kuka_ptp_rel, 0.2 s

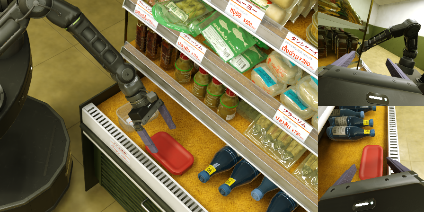R joints -52 62 -55 102 165 -12 63, 651 -180 76, 54 -33 -77, -48 -88 3, 108. L joints -86 -45 -97 105 19 76 80, 440 220 335, 11 -99 -11, -99 -11 5, 110. Torso joints 312. Camera 568 -1169 1392, 4 65 -76, 100 3 8

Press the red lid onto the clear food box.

R: PTP_REL {A1 3.00, A2 0.42, A3 2.14, A4 -5.25, A5 -0.05, A6 -7.28, A7 5.42}
